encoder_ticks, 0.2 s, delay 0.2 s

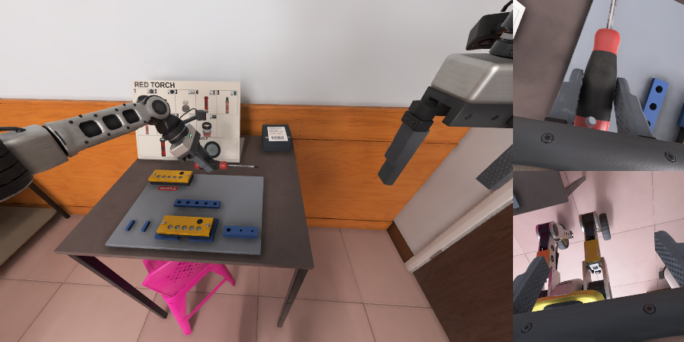R joints 129 57 -92 123 -55 103 -110, 301 -205 313, 0 0 -100, 0 -100 0, 110. L joints 81 41 -86 67 111 -69 -60, 568 185 96, 8 -51 -86, -99 -16 0, 33. Torso joints 380. Base. Camera 124 6 461, 75 5 -66, 6 -100 0
3514,2696,999,3449,1422,3222,796,110,2970,2511,1073,2816,3309,1262,1365,33,380,0,0,2048

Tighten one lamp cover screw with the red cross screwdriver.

3515,2696,1000,3447,1424,3224,795,110,3168,2535,960,3051,3157,1197,2025,0,378,0,0,2048
